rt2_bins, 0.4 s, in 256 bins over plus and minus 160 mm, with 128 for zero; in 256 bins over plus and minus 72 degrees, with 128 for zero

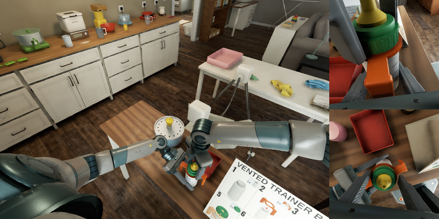R 486 111 134, 0 0 -100, -63 -78 0, 72. L 485 92 20, -8 -85 -53, -100 9 0, 61. Base. Camera 127 46 807, 63 38 -68, 52 -85 0

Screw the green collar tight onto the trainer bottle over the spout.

0 128 128 128 128 128 209 111 128 128 128 128 128 128 158 128 128 128
